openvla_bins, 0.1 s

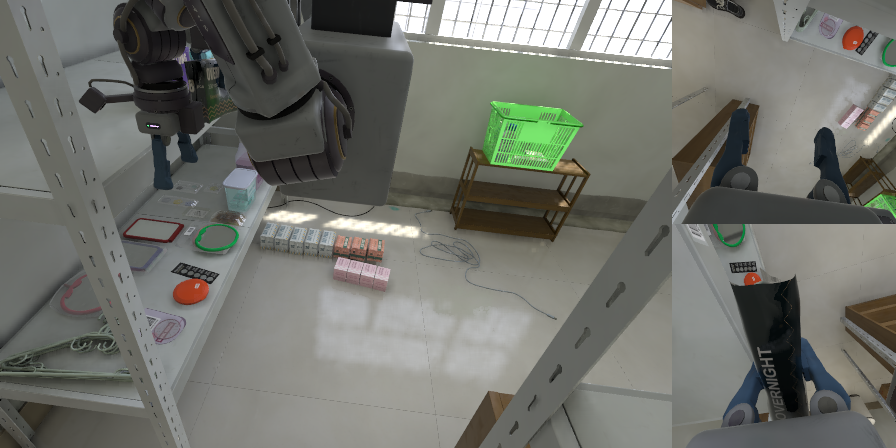R -239 -283 711, -8 81 58, 99 12 -3, 20. L -235 -83 535, -8 81 58, 9 -57 81, 72. Base. Camera 1252, 8 -81 -58

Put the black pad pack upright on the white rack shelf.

123 128 128 129 127 128 68 128 128 128 128 128 128 255 128 128 128
